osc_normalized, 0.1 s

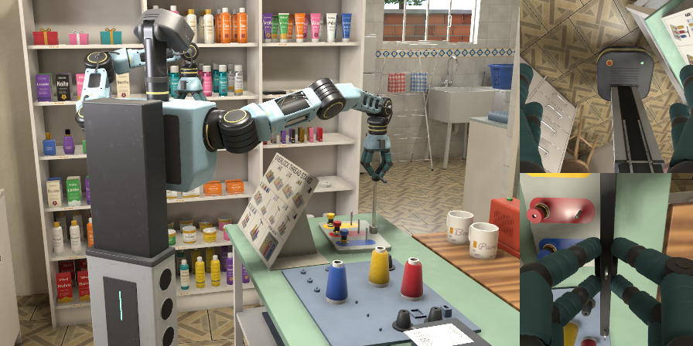R 562 -502 228, 0 0 -100, 54 -84 0, 4, tips 19 -10 130, 19 11 130, -19 10 131, -19 -11 131. L 472 147 403, 0 0 -100, 0 -100 0, 112, tips 19 66 131, 19 -66 131, -19 -66 131, -19 66 131. Base. Camera -1237 -873 672, 89 39 -24, 40 -92 -1

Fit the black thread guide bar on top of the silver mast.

[-0.001, 0.001, -0.010, 0.000, 0.000, 0.000, 1.00, 0.000, 0.000, 0.000, 0.000, 0.000, 0.000, 0.000, 0.000, 0.000, 0.000, 0.000, 0.000, -0.001, 0.000, -0.010, 0.000, 0.000, 0.000, -1.00, 0.000, 0.000, 0.000, 0.000, 0.000, 0.000, 0.000, 0.000, 0.000, 0.000, 0.000, 0.000, 0.000, 0.000, 0.000]
